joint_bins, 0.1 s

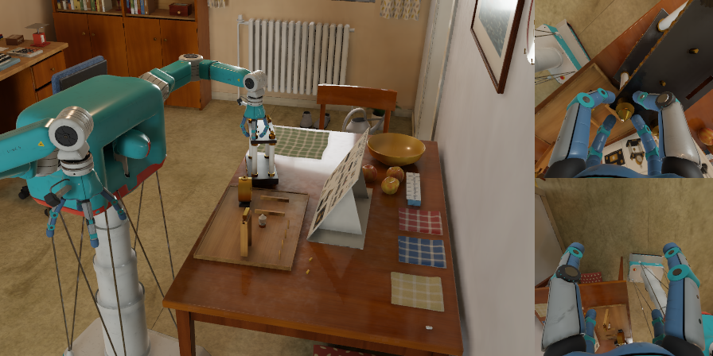R joints 87 101 -59 100 112 -111 -115, 359 -483 1209, -1 0 -100, -76 65 1, 126, tips 0 -73 123, 72 0 123, 0 72 123, -72 0 123. L joints -27 85 25 112 -92 90 122, 276 559 969, -1 0 -100, -34 94 0, 37, tips 0 26 123, 25 0 123, 0 -25 123, -25 0 123. Torso joints 477. Base. Camera 1064 -1227 1847, -33 81 -48, 92 39 2

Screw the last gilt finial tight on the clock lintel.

128 128 128 128 128 128 128 255 128 128 128 128 128 128 128 128 128 128 128 128 128 126 128 128 126 128 169 39 128 128 128 127 128 128 128 129 128 129 128 128 128 128 128 128
